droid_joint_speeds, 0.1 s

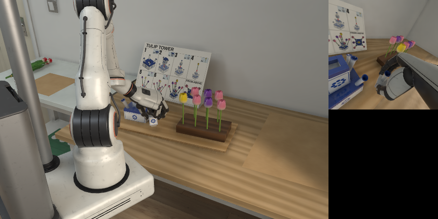R joints -53 27 124 -92 47 148, 490 339 90, 20 19 -96, 84 -54 7, 34, tips 21 39 176, 34 94 178, 9 94 178, -14 59 81, -31 59 73. Torso joints 581. Base. Camera -253 -751 850, 52 70 -49, 79 -61 -2

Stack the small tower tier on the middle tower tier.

[-0.10, -0.31, -0.19, 0.63, 0.39, -0.71, 0.86, 0.000, 0.000, 0.000, 0.000, 0.000, 0.000, 0.000, 0.000, 0.000, -0.009, 0.017, -0.002, 0.000, 0.000, 0.000, -0.001, 0.000, 0.000, 0.00]
